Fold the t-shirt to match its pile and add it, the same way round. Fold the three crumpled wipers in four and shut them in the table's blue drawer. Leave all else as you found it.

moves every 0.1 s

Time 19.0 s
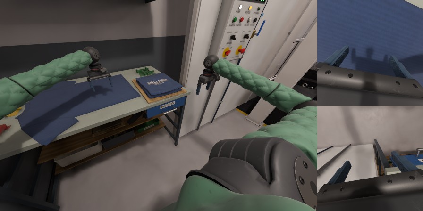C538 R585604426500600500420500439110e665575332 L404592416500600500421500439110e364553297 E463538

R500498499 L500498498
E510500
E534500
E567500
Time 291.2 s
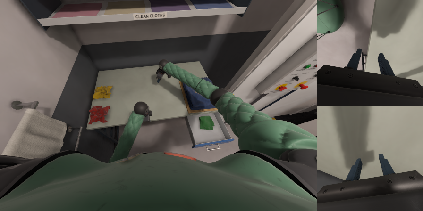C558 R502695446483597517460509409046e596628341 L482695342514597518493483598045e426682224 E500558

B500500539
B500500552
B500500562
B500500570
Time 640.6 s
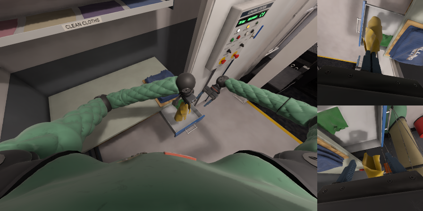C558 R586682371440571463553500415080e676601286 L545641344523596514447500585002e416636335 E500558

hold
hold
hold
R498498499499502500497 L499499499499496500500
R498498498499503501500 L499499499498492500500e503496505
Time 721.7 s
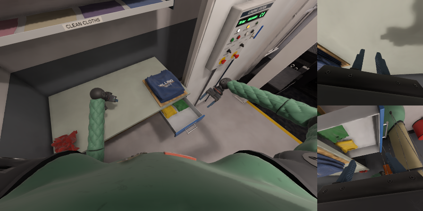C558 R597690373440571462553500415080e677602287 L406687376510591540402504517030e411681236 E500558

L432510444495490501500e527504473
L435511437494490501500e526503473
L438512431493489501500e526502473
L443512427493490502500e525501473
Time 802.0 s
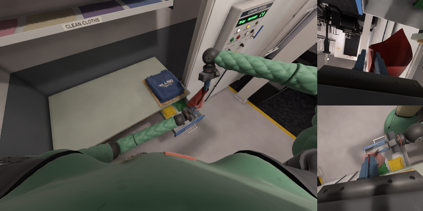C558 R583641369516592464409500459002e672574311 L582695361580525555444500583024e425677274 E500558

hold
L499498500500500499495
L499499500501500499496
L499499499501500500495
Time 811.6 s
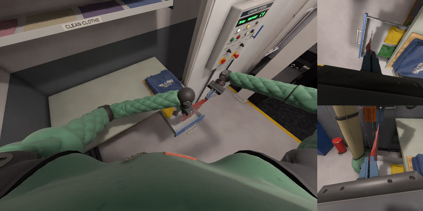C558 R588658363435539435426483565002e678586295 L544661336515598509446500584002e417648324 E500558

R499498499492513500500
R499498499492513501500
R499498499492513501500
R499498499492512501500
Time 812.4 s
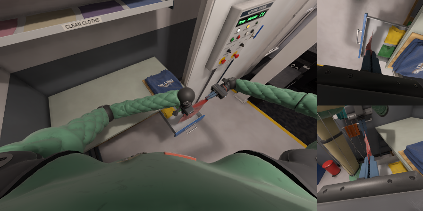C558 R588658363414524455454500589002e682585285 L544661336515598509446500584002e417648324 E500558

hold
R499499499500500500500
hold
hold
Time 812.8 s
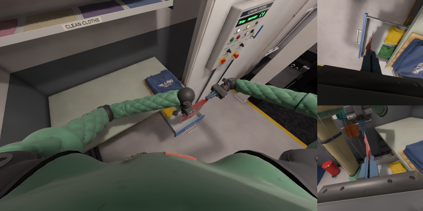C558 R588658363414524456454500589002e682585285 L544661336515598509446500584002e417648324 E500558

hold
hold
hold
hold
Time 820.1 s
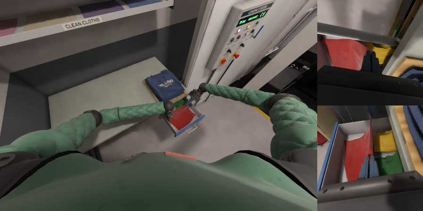C558 R566715385436562455438493578002e653609317 L521718360504598519447486584002e398649315 E500558

R494499500504496497500 L492500504503500502500
R494499501504496497500 L491499505504500502500
R494499501504495497500 L491499505504500502500
R495499501504495497500 L491499505504500502500
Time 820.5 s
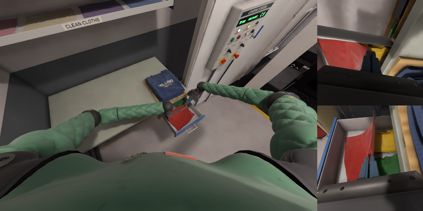C558 R564715385441567454433491574002e651608319 L518719362502597524448480583002e397648315 E500558

R495499501504495497500 L492500505503500502500
R496499501505496497500 L494499504503500502500
R497499500504496497500 L496499503502500502500
R499499500503497498500
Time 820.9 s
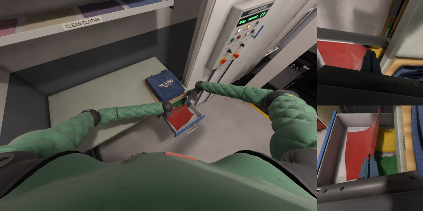C558 R563715386446571455429490570002e651606321 L516719364499596527448476582002e396647316 E500558

R499498500
L499498499501500500500
hold
hold
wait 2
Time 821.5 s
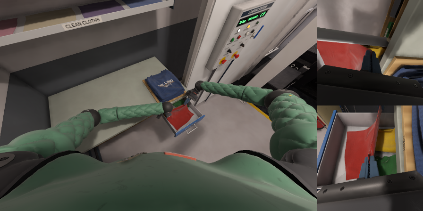C558 R563715386447572455428490569002e651606321 L516719364499596528448476582002e396647316 E500558

hold
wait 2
R501499499502494500500 L501499497499499500500
R503499499505489499500e489499512 L503499495498498499500
R504500498506486499500 L507499492497498498500
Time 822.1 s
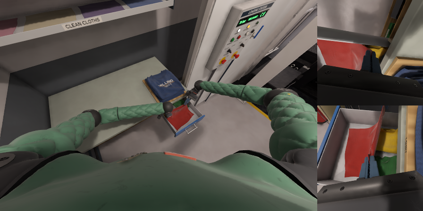C558 R564716386451574453422487561002e650606322 L517719363499597526447478582002e397648315 E500558

R506500496506485499500 L509499490497498498500
R508501495506485499500 L511500488496497499500
R509501495506485499500 L513500487496497499500
R509502494506486498500 L513500487497497498500
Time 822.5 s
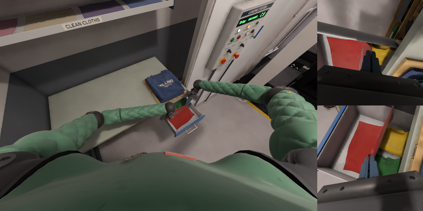C558 R567717384462578450411483542002e649604324 L523720358500598521443483581002e401650314 E500558

R508502494506486498500 L512501487497497498500
R507502494506486499500 L510501487497498498500
R506502495506486499500e494498508 L509502488497498499500e510503501
R506503494506485499500e494497508 L509503488498498499500
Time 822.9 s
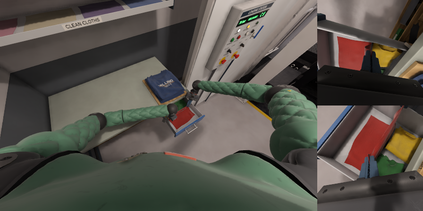C558 R571718383474583451404482521002e649602325 L527721354502599517440488579002e404653313 E500558

R507503494506485499500 L509504489498498499500
R507504493506486499500 L509505488497498499500
R507504493506486499500 L509505489497498499500
R506505493506486499500 L508505490498498499500
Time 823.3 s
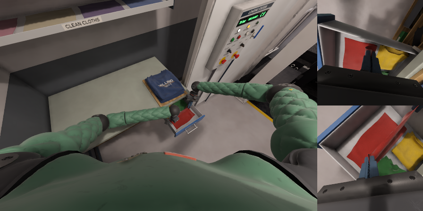C558 R574721380484587454402482499002e650601325 L531723350503599513438492578002e408655311 E500558

R506505493506485499500 L507505490
R505505493506486498500 L507505491499499499500
R505505494506486498500 L507506491498499499500
R505505494506485499500e496499504 L506506492
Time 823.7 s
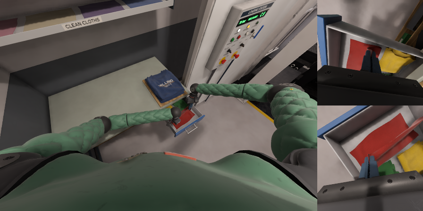C558 R576724378495591459404484477002e650600325 L534726346504599511436494577002e410657309 E500558

R505505494506485499500e497498504 L506506492499499499500
R505506494506486499500e497500503 L506506492499498500500
R505506494506486499500e498502501 L505506492
R505506494506486499500e498501501 L505506493499499500500
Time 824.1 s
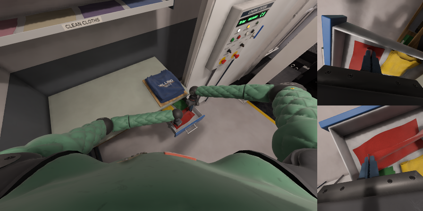C558 R579727376503594467411488456002e651598325 L537729343503599510435495576002e413659308 E500558

R504506494506486499500 L504507493499499499500
R504507494506486499500 L504507494
R504507494506485499500 L503507495499499499500
R504508495506485499500 L503506496
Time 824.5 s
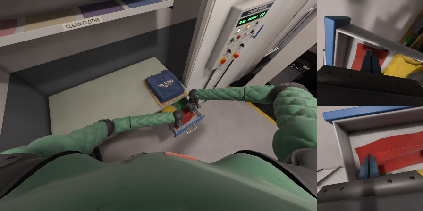C558 R580731374510597477422493438002e652598324 L539733342504600508434497575002e415661306 E500558

R504509495506486499500 L503506496
R504509495507486499500 L503507496
R503509496506486499500 L503508495499499499500
R503509496504491499500 L502508495
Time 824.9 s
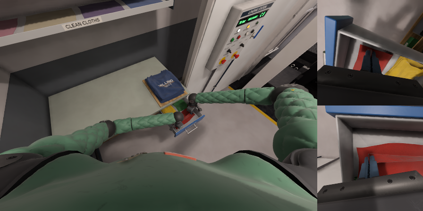C558 R582735372514598487435499424002e653599323 L541737340505600507433498575002e417662305 E500558

R503509496e494505503 L501508496499499499500
R503508497e494505503 L501507497
R502507498e494506503 L500506498
R502506497 L500504498499500499500
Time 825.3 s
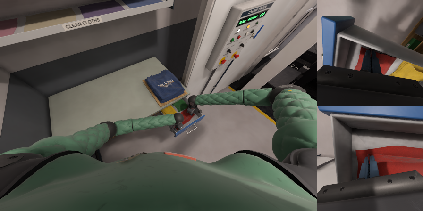C558 R583739371515598488436500423002e652600323 L542740340506600506433499574002e418663303 E500558

R501503498 L499501498
R501501499
hold
hold
hold
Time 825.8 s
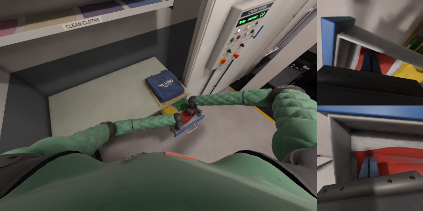C558 R583740371515598488436500423002e652601323 L542740339506600506433500574002e418664303 E500558

R499495501499500499500 L498496500
R498491502499501499500 L497492501501500500500
R496485504498501499500 L494486503501501500500
R495481504498501499500 L492482505501501501500
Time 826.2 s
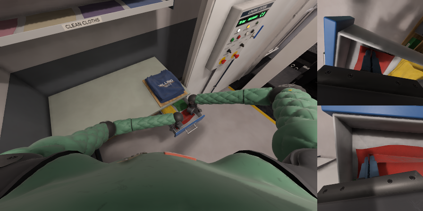C558 R582737371515598486435499424002e652600324 L541738340507600506433500575002e417663303 E500558

R493476506497501499500 L491479507502501501500
R492475506497502500500 L491477506502501500500e493491512
R491475508497502500500 L490477507502501500500
R491478507497502500500e494493510 L490479508501502500500
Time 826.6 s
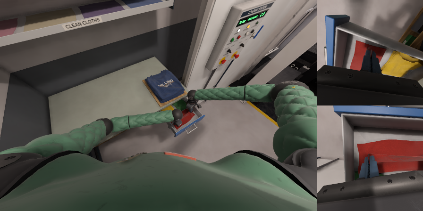C558 R580728374515597482434496425002e652596325 L538729343506599509435497576002e413660307 E500558

R490478508498502500500e494492510 L489481509501502501500
R490480510499502501500 L489482509502501501500
R488480511499502502500 L488482511503501501500
R488482511499503503500 L488483512503502501500
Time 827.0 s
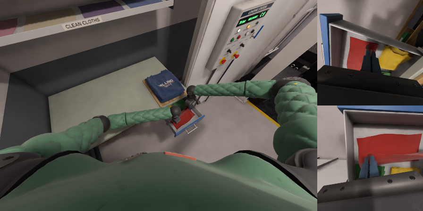C558 R576721378512597479432493427002e651593328 L534722347505599512436494577002e409657310 E500558

R487485512500503503500 L488487512502502501500
R487489513500503503500 L488490512502502501500
R488494512501503504500 L488495512503501501500
R489497512503503505500 L489498512503501502500
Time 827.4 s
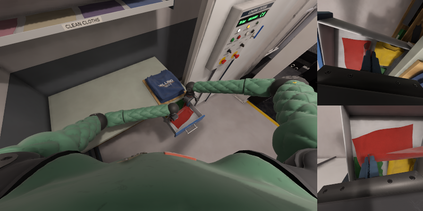C558 R570717384506598479429489430002e650593329 L529718353504599515439490578002e405654312 E500558

R490498511505503507500 L489500511503501503500
R490499510505503507500 L489500511504501503500
R491499509505504507500 L490501510504500502500
R490500509506504507500 L491502509503500502500
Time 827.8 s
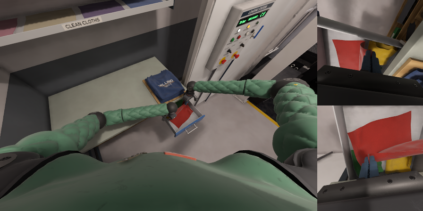C558 R566717389495599486427487433002e651594327 L524719358500598520440484578002e404652314 E500558

R491504509507503506500 L492503509503500502500
R492508509508503505500e496508500 L493505508503500503500
R493513509508503505500 L493507508503500503500
R494515509508503504500 L494508507503500503500
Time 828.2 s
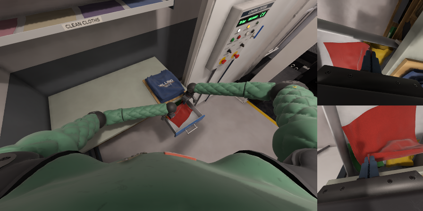C558 R564720392488599495425488435002e652597326 L522722362497597523440479578002e404651315 E500558

R495514506507502504500 L496507505502500502500
R496509504507502503500 L497505502502500502500
L497502501
R499500500
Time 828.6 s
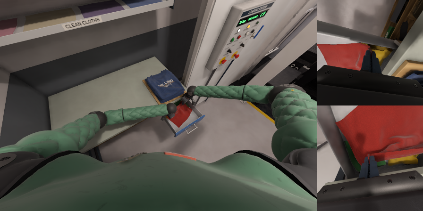C558 R562725394483599504424490436002e651600324 L521724363494596526441476577002e404651315 E500558

hold
L499499499
R500497499499500500500
R500495498496504501500 L500496498499501499500
R502491497492507501500 L501492497
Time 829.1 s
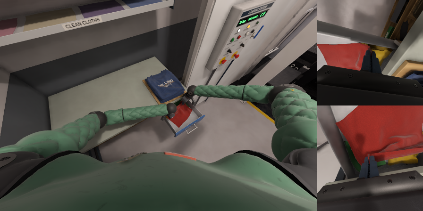C558 R562725394483598502423488438002e652600324 L521724363494597525441476578002e404651315 E500558

R503486494489509501500 L502486495498501498500e500495506
R505480492488509501500 L503482494498501498500
R506476489489509502500 L504478493498501498500
R507474488489509502500e506491499 L505478491498501498500
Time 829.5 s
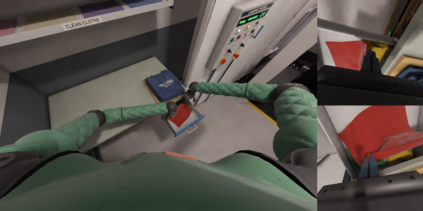C558 R565718392480597489416477451002e654597323 L523718361497597523442480579002e403650316 E500558

R508473488488510502500 L505476490497502497500
R508474488488509501500 L505476490497502497500
R508476487488509501500 L505477490498501497500
R507476487488509502500 L506478490499501497500
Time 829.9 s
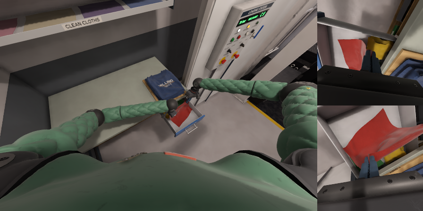C558 R568708387476594476411469467002e658593321 L525708358502598519443485581002e402649317 E500558

R508476486489509502500 L507477488499502497500
R509475485489509502500 L508476486498502497500
R509476483488509502500e507493495 L509476484498501497500e504497505
R510477483488509501500 L509476484498501497500
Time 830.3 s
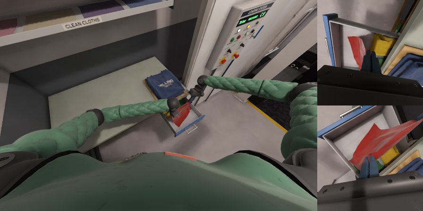C558 R572698381469588465409462485002e663589316 L529699352506598517444489582002e402648317 E500558

R510476484489510501500 L509476485499502497500
R510476483489509502500 L509477484499502497500
R510476482488509502500 L510476483499501497500
R511476482488509502500 L510476483498500497500
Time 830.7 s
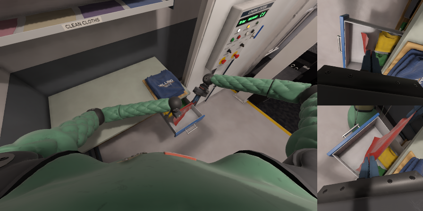C558 R577689374462581455409459504002e669586311 L533690346511598515445493584002e403648318 E500558

R511475482489509502500 L510475482499501497500
R512475481489509501500 L510475481499501497500
R511475480488510501500e510492488 L511475480499501497500
R511476480488509502500e509492489 L511477481
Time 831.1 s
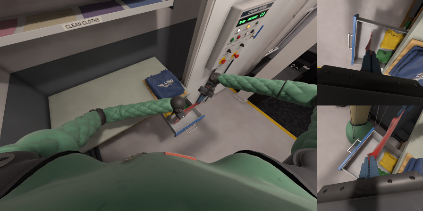C558 R581680367454572448411460523002e674582304 L537680339515598514446497584002e406649319 E500558

R511477481488509502500 L511477481499501498500
R511479482489509502500 L510479482499500498500
R511482482489510501500 L509482483499500498500
R509484483489509501500 L509485483499501498500
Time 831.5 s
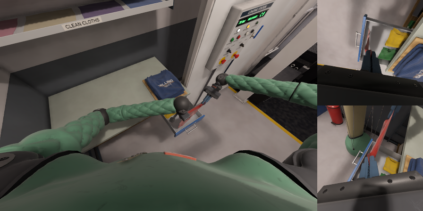C558 R586671360445562444417463541002e680578296 L542672332518598512446499584002e411650319 E500558

R508487484489509502500 L508488484
R508489485488509502500 L508490484500500499500
R509491485488509502500 L508491484
R509491484488509502500 L509491484
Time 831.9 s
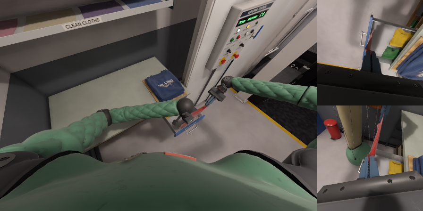C558 R590667354436551443424469557002e683577290 L546668326519597512447500585002e416652319 E500558

R509491484489510501500 L508491485e514500503
R508492484489509501500 L508492484e513500503
R508492485489509502500 L508492485501500499500e513502502
R507493486489509502500 L507493485
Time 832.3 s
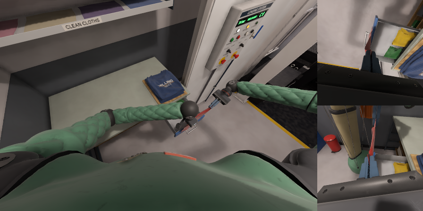C558 R594664348427540444433478571002e686575283 L550665320520597512447500585002e420653320 E500558

R507493487489510502500 L506493487
R506493488489510502500 L506494488
R505495490489509502500 L505495490
R504495492489509501500 L504496491
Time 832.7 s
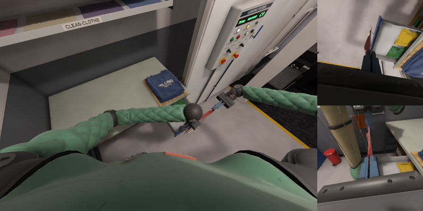C558 R597662343420531449443487581002e688574277 L553663316520597513447500585002e425654319 E500558

R502497494488509501500 L502497494
R501497496489509502500 L501498496
Re499501503 L500498497500500499500
R500498499498502500500
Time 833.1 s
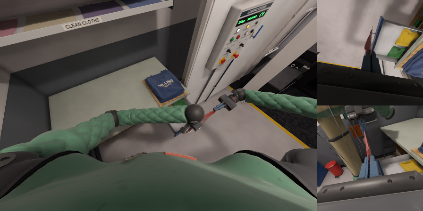C558 R598661342413521455454499589002e689573274 L554662314520597513447500585002e426654319 E500558

hold
hold
hold
hold
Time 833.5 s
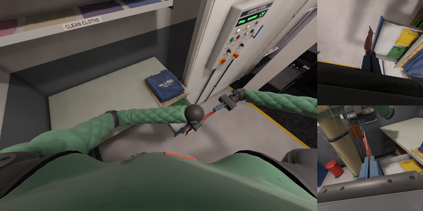C558 R598661342413521455454500589002e689573275 L554662314521597513447500585002e426654319 E500558

hold
hold
hold
hold
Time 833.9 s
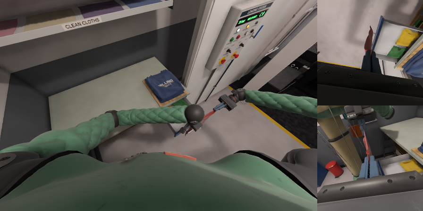C558 R598661342413521455454500589002e689573275 L554662314521597513447500585002e426654319 E500558

hold
hold
hold
hold
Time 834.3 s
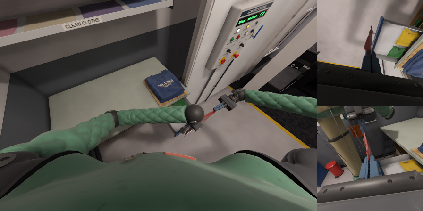C558 R598661342413521455454500589002e689573275 L554662314521597513447500585002e426654319 E500558

hold
hold
hold
hold
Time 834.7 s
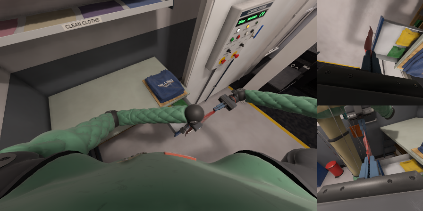C558 R598661342413521455454500589002e689573275 L554662314521597513447500585002e426654319 E500558

hold
hold
hold
hold
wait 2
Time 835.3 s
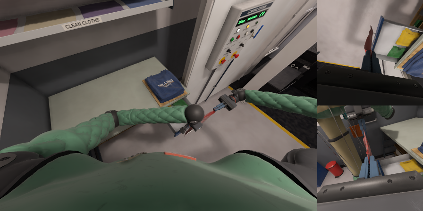C558 R598661342413521455454500589002e689573275 L554662314521597513447500585002e426654319 E500558

R499500498 L499501499500500501500
R499503498 L499503499499500503500
R499507498500499500500 L499507498498500504500
R499510499 L499509498497500504500
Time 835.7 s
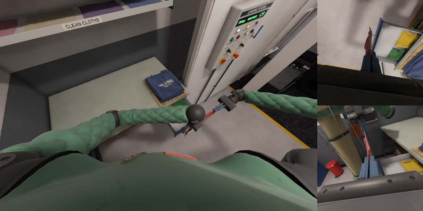C558 R598664341414521454453500588002e689574275 L554664314516598511447500584002e427654319 E500558

R499512499500499500500 L499512498497500504500e504492510
R500514498500499500500 L499514498497500504500e503484519
R500515498500498500500 L499515498497500505500e505486516
R500515498 L499515498496500505500e506489513
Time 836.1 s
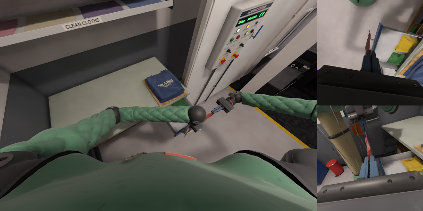C558 R598670341414521453452500588002e687577278 L554671313510599506446500584002e428651323 E500558

R500513498500498499500 L500513497497500504500e507489513
R499511497 L499511498497500504500e507488514
R499508498 L499507497498500504500e507489513
R500505499 L499504498498500503500e506489512
